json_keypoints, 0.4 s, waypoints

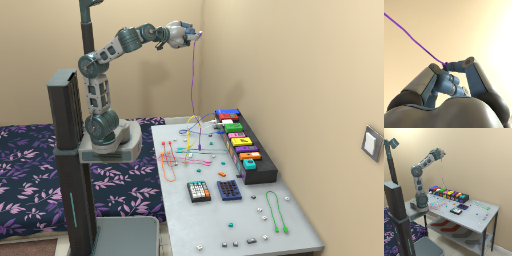R 437 -35 692, 80 58 -17, 13 11 99, 0, tips 0 21 128, 9 0 153, 0 -19 96, -9 0 153. Base. Camera 322 -1707 1115, 6 89 -46, 100 -5 2
{"arm": {"points": [341.4, -104.7, 712.3, 435.8, -36.3, 682.3, 438.4, -34.2, 702.0], "thumb": [0.0, 21.1, 128.4], "index": [8.9, 0.0, 153.0], "middle": [0.0, -18.8, 95.8], "ring": [-8.9, 0.0, 152.8]}, "base": [0.0, 0.0, 0.000]}

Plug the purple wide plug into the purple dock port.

{"arm": {"points": [388.7, -108.2, 711.5, 482.8, -39.6, 680.9, 485.5, -37.5, 700.6], "thumb": [0.0, 27.4, 121.6], "index": [-8.1, 0.0, 141.2], "middle": [0.0, -23.3, 98.0], "ring": [8.0, 0.0, 141.1]}, "base": [0.1, 0.0, 0.000]}
